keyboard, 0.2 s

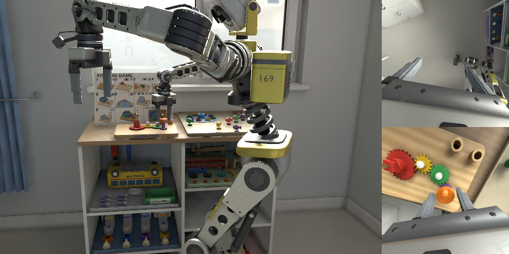R -130 363 1602, -5 100 6, 78 0 62, 52. L -249 136 865, 0 100 0, 37 0 93, 110. Base. Camera 1197, 0 24 97, 100 -1 0

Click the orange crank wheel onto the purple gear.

R> z4
